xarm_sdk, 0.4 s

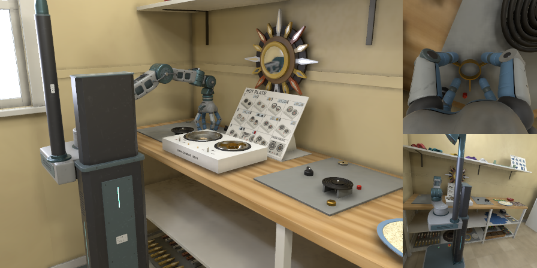R 120 -676 32, 0 0 -100, 97 -23 0, 72, tips 0 -46 157, 45 0 157, 0 46 157, -45 0 157. Base. Camera -1460 469 505, 79 -55 -25, -57 -82 -2
arm.set_servo_cartesian([119.9, -675.7, 31.8, -179.8, -0.2, 76.8])
arm.set_gripper_position(384)
arm.move_thumb(0.0, -45.8, 157.1)
arm.move_index(45.2, 0.0, 156.9)
arm.move_middle(0.0, 45.7, 157.1)
arm.move_ring(-45.5, 0.0, 157.4)
base.move(0.0, 0.0, 0.0)

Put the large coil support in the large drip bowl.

arm.set_servo_cartesian([120.1, -676.1, 24.3, -179.8, 0.0, 76.8])
arm.set_gripper_position(238)
arm.move_thumb(0.0, -30.1, 157.1)
arm.move_index(30.3, 0.0, 157.0)
arm.move_middle(0.0, 30.8, 157.2)
arm.move_ring(-29.2, 0.0, 157.4)
base.move(0.1, 0.0, 0.0)
